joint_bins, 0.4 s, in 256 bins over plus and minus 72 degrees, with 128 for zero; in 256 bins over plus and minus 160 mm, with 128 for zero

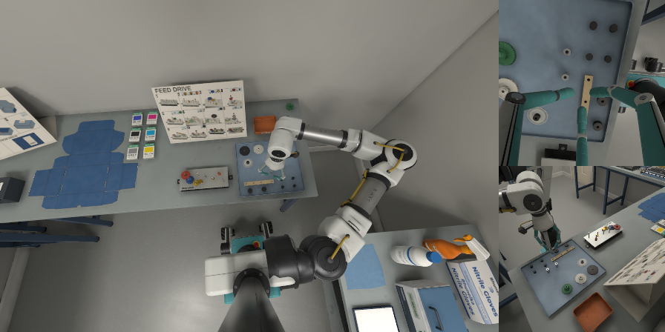R joints 100 54 -94 123 -87 88 93, 397 -151 901, 0 1 -100, -91 41 0, 27, tips 0 -19 199, 17 10 200, -17 10 200. Torso joints 293. Base. Camera 105 -14 1792, 36 -4 -93, -12 -99 0

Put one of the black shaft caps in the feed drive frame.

120 139 125 129 119 123 122 39 128 128 128 128 128 128 128 128 128 128 128 128 128
